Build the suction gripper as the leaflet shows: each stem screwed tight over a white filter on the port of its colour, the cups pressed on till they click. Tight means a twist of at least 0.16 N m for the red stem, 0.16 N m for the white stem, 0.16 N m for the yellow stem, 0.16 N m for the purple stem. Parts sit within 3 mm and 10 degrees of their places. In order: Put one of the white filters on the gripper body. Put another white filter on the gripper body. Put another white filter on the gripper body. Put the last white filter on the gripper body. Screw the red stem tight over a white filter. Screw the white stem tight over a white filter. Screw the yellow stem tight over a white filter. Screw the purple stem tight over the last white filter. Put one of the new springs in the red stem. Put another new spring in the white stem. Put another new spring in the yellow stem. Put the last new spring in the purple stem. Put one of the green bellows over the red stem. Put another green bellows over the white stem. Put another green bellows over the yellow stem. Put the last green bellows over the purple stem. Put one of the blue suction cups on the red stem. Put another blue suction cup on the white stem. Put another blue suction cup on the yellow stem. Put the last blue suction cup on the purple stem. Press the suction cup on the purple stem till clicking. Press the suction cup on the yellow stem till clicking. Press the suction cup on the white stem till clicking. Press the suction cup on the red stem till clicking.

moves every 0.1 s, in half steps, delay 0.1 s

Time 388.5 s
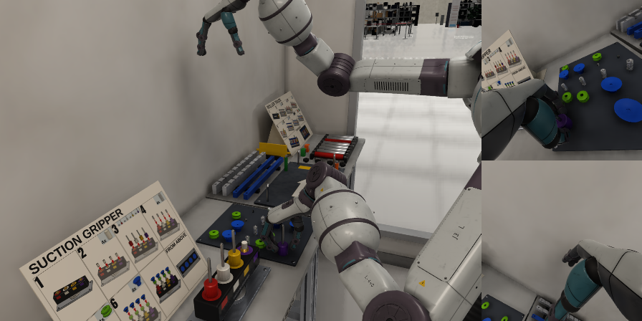C521 R486521558500600501409500541119t521486652i530630654m506630655e586546576 L530657486500600500600500492029t521467653i533417654m509418654e571626371

Lt500496500i500504500m500505500
Lt500501500i500505500m500501500
Lt501491498i500504499m500504498
Lt502480494i499508497m499509496
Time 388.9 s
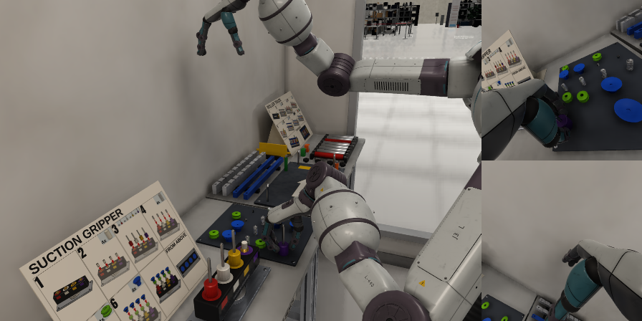C521 R486521558500600501409500541119t521486652i530630654m506630655e586546576 L530657486500600500600500492026t521467653i534421655m509421655e571626371

L500498500t502474492i498509496m499511495
L500482500t502477493i498510497
L498462499500498500500t502477493i498512497m500512496
L492440494500496500500t503476493
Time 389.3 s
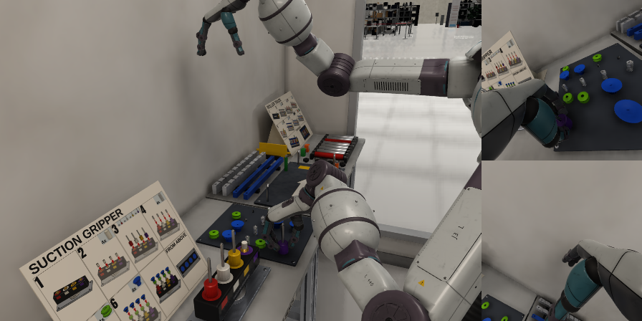C521 R486521558500600501409500541119t521486652i530630654m506630655e586546576 L530654486500600500600500492022t521464652i533421654m508422654e570626371

L486428488500494500500i498513496m500512495e472480511
L470422479500488500500t503474492m499513495e467474508
L455426469498480499500t503473491i498514495m499513494e469474509
L442436458498474499500e475476506
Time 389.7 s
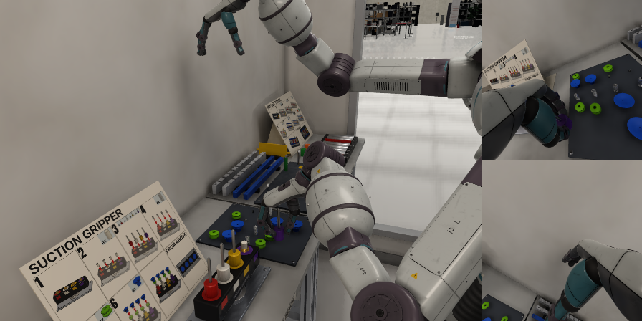C521 R486521558500600501409500541119t521486652i530630654m506630655e586546576 L525640482499600500600501499021t522464653i533421654m509422654e566622372

L433450451498470499500e479478501
L429462445498468499500e481482497
L426468446499468502500e484484497
L433476451499470502500e486484497
